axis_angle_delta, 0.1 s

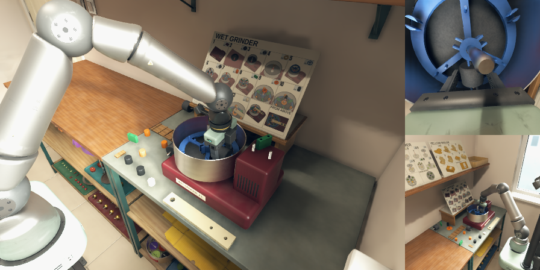R 560 -235 976, 15 0 -99, 99 0 15, 64. Base. Camera 64 -556 1494, 62 50 -60, 63 -78 0

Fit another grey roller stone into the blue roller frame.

position: 0.0 0.2 2.7; rotation: -0.09 -0.20 0.98 0.3
base: 0.0 0.0 0.0
